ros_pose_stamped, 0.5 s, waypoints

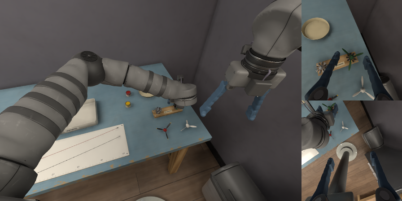R 367 -195 308, 0 0 -100, 0 -100 0, 124. L 609 -92 80, 59 -4 -81, -7 -100 0, 82. Camera 99 8 626, 68 7 -73, 10 -99 0
right_pose: {position: {x: 0.3671, y: -0.1953, z: 0.3078}, orientation: {x: -1.000, y: 0.001, z: 0.000, w: 0.001}}
right_gripper: {position: 0.1240}
left_pose: {position: {x: 0.6093, y: -0.0924, z: 0.0801}, orientation: {x: 0.950, y: -0.032, z: 0.310, w: 0.010}}
left_gripper: {position: 0.0819}

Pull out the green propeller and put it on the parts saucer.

left_pose: {position: {x: 0.6174, y: -0.0934, z: 0.0676}, orientation: {x: 0.950, y: -0.032, z: 0.311, w: 0.010}}
left_gripper: {position: 0.0419}
